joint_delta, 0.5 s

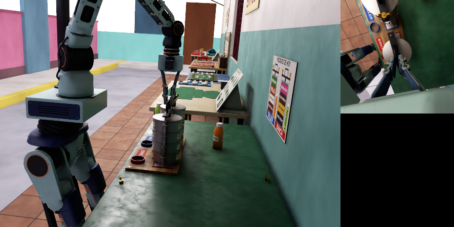R joints 44 25 71 125 -30 51 -44, 377 112 280, -1 0 -100, 100 1 -1, 10. Torso joints 423. Base. Camera 540 -1150 548, -12 96 -25, 99 13 5

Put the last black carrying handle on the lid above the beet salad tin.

R500499500502499497501519 B500500500
